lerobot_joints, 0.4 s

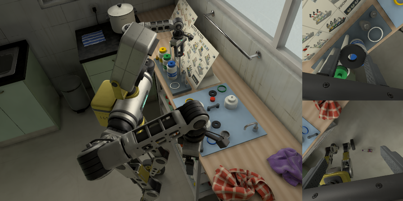R joints -16 138 44 92 -42 102 -146, 368 -270 479, 0 0 -100, 0 -100 0, 110. L joints 74 128 -74 108 -79 89 -43, 159 577 241, 1 0 -100, -42 -91 0, 49. Torso joints 446. Base. Camera 412 -639 1158, -26 63 -74, 96 26 -12
{"right_j1.pos": -16.3, "right_j2.pos": 137.8, "right_j3.pos": 43.6, "right_j4.pos": 92.4, "right_j5.pos": -42.5, "right_j6.pos": 102.2, "right_j7.pos": -146.5, "right_grip.pos": 100, "left_j1.pos": 74.0, "left_j2.pos": 128.1, "left_j3.pos": -74.2, "left_j4.pos": 108.4, "left_j5.pos": -79.5, "left_j6.pos": 89.2, "left_j7.pos": -43.1, "left_grip.pos": 44, "t1.pos": 446.2, "forward.pos": 0.0, "left.pos": 0.0, "turn_left.pos": 0.0}

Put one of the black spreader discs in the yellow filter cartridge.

{"right_j1.pos": -16.3, "right_j2.pos": 137.9, "right_j3.pos": 43.7, "right_j4.pos": 92.2, "right_j5.pos": -42.4, "right_j6.pos": 102.3, "right_j7.pos": -146.5, "right_grip.pos": 100, "left_j1.pos": 75.5, "left_j2.pos": 132.9, "left_j3.pos": -78.4, "left_j4.pos": 93.3, "left_j5.pos": -80.0, "left_j6.pos": 89.9, "left_j7.pos": -63.4, "left_grip.pos": 40, "t1.pos": 445.3, "forward.pos": 0.0, "left.pos": 0.0, "turn_left.pos": 0.0}
